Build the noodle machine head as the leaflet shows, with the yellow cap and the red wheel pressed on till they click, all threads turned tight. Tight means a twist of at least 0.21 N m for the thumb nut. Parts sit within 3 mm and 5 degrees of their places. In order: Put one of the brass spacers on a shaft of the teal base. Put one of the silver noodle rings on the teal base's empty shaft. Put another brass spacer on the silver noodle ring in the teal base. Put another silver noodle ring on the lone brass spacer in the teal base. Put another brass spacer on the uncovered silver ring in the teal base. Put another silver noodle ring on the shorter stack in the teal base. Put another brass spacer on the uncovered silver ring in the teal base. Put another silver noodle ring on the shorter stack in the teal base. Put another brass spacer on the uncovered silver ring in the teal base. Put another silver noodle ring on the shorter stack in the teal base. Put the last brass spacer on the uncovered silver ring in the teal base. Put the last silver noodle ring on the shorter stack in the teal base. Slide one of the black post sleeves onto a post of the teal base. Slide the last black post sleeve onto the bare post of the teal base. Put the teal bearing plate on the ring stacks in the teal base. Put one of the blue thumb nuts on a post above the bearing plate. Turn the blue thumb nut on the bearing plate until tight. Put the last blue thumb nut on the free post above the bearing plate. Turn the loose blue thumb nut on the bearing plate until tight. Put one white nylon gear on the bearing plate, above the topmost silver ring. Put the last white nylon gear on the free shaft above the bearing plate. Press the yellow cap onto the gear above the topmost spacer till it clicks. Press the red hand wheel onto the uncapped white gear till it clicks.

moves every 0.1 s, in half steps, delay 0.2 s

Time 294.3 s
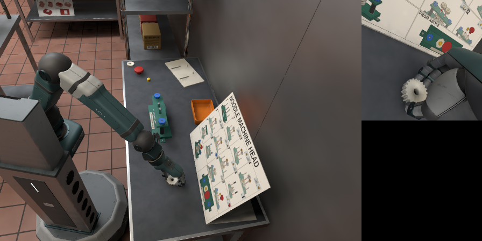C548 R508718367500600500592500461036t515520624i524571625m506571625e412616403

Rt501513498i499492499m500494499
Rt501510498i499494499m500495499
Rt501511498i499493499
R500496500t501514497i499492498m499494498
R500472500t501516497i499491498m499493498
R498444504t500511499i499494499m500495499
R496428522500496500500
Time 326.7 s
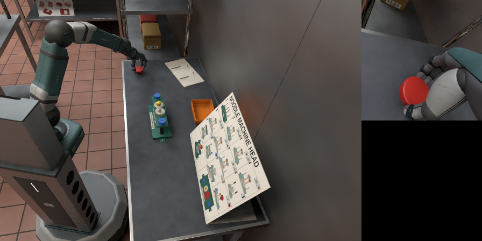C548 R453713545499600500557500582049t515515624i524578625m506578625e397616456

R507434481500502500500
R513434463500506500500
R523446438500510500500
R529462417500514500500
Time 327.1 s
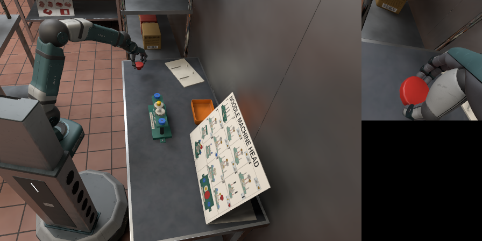C548 R454702542500600500558500581049t515515624i524578625m506578625e395613452

R535470406500518500500
R537472402500518500500
R538472401498520501500
R539472398498520501500
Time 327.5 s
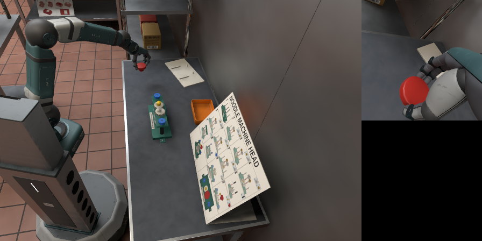C548 R461693524500600501567499574049t515515624i524578625m506578625e390608440

R539472398497520500500
R539472398499522498500
R539474398500524500500
R539474398498524501500
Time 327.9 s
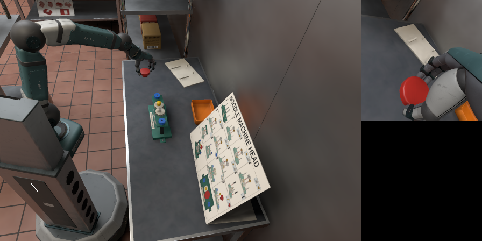C548 R468687503500600501578500563049t515515624i524578625m506578625e384605430

R540476397497524500500
R542478395497524500500
R540482394497524500500
R540486394499526498500
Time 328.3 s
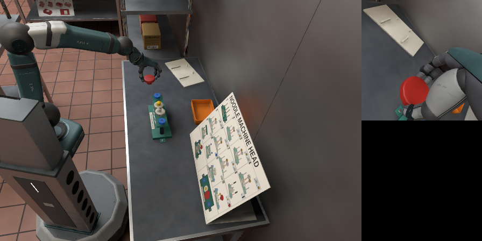C548 R476682482500600501588500548049t515515624i524578625m506578625e379604424

R539490392500526500500
R539494392498526501500
R539498398499524498500
R535502406499522498500
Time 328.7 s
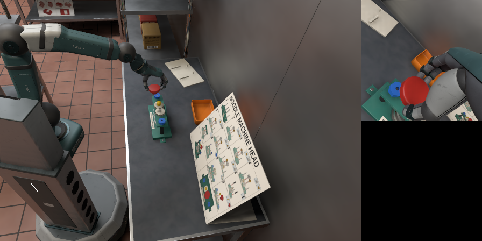C548 R484679460500600501595500530049t515515624i524578625m506578625e376604422

R525512428498516501500
R515520456498510501500
R507516478499504498500
hold
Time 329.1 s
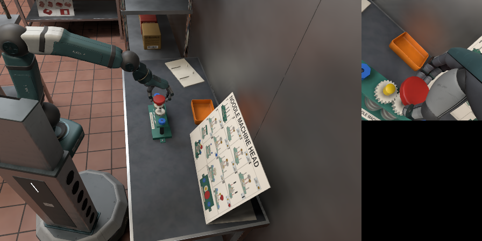C548 R490680444499600500599501516049t515515624i524578625m506578625e378604421

R502500496
hold
hold
hold
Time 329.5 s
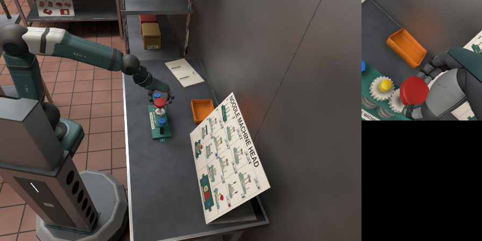C548 R491682443500600500599500515049t515515624i524578625m506578625e379604421

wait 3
R500502500
R499506498
R499508498
R500508500
R500510500
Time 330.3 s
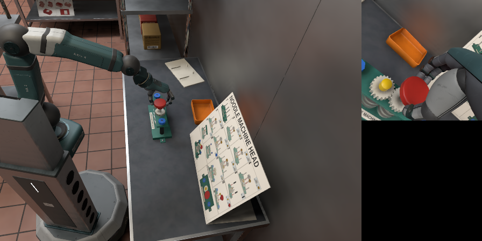C548 R491683442500600500599500515049t515515624i524578625m506578625e379604421

R500510500
R500510500
R500510500
R500510500
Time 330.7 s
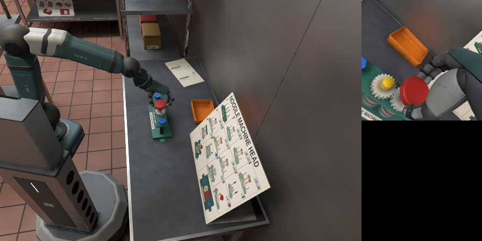C548 R491685442500600500599500515049t515515624i524579625m506578625e380604421

R500510500
R500510500
R500510500
R500508500
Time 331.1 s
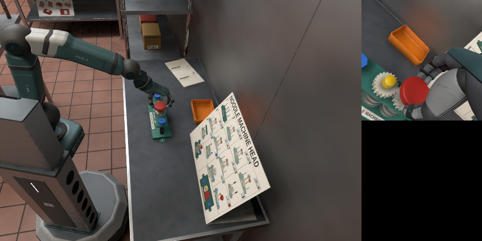C548 R491687442500600500599500515049t515515624i524579625m506578625e380604421

hold
hold
R500506500t502534491i498483497m500483496
R500510500t503536490i498482497
R500514500t503537489m500482495
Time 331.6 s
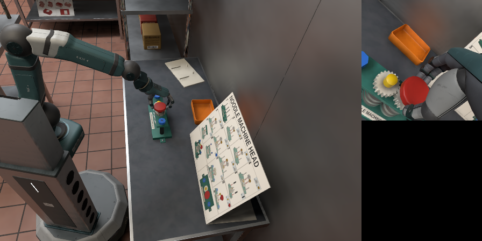C548 R491688442500600500599500515049t515515624i524578625m506578625e381604421

R500518500m499482495
R500522500
R500526500
R500528500
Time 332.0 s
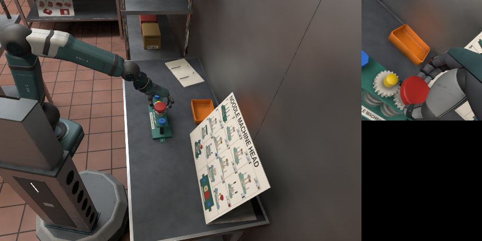C548 R491688442501600500599499515048t515515624i524578625m507578625e381604422

R500530500
hold
hold
R500522500
R500514500
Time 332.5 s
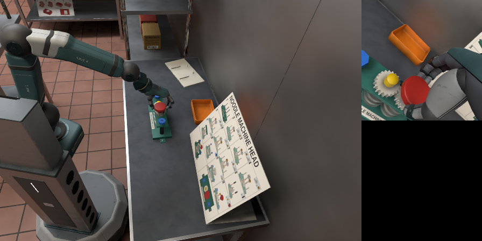C548 R491689442501600500599499515048t515515624i523578625m506578625e381604422

R500506500
R500500500
R500500500
hold
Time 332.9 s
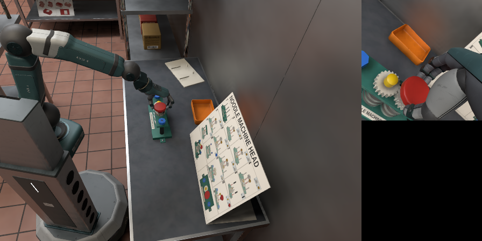C548 R491688442500600500599500515048t515515624i523578625m506578625e381605422

hold
Rt501519497i499491499m500490498
Rt500499500i500499500m500499500
Rt500498500i500502500m500502500
Rt500496500i500504500m500504500
Rt500492500i500508500m500508500
Rt500494500i500507500m500507500
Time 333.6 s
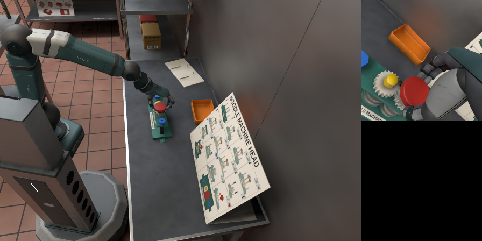C548 R491688442500600500599500515053t515512624i523580625m506580625e381604422

Rt500497500i500502500m500503500
Rt500501500m500499500
R500484500t500489500i500510500m500511500
R499454498t500481499i500519499m500520500
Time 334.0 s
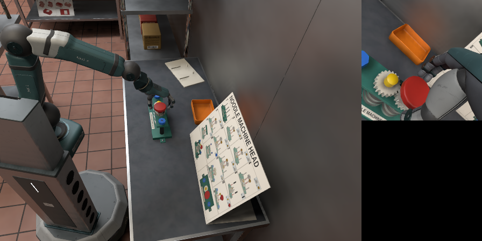C548 R491689442500600500599500515065t515507624i523587625m506587625e381604422

R490428495
R474408488500502500500
R455406481500504500500i500502499
R437414473500506500500i500501500
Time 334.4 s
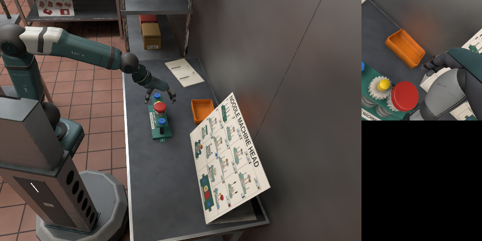C548 R489677442500600500599500515096t515489623i523605624m506605626e377604421

R435428471
R444444475500504503500
R463464482500504503500
R485484492
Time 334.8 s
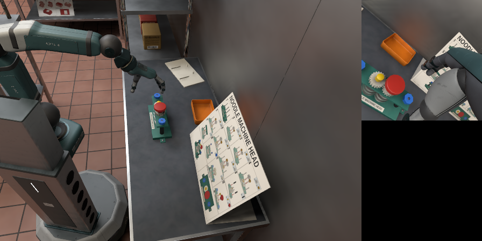C548 R476659436501600500599499512096t515488623i524606624m506606625e361605419

hold
hold
hold
hold
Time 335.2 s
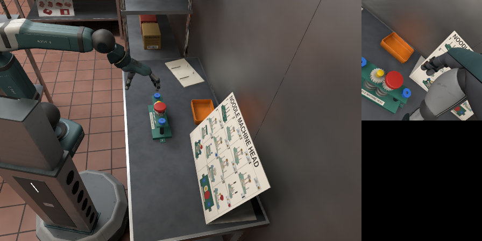C548 R473656435500600500599500510096t515488623i524606624m506606625e356606418

hold
hold
hold
hold
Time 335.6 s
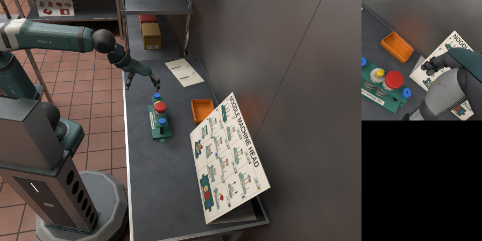C548 R473656435500600500599500510096t515488623i524606624m506606625e357605418

hold
hold
hold
hold
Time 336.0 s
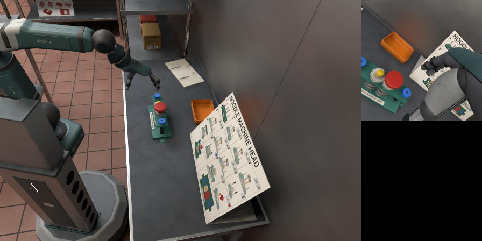C548 R473656435500600500599500510096t515488623i524606624m506606625e357605419

done
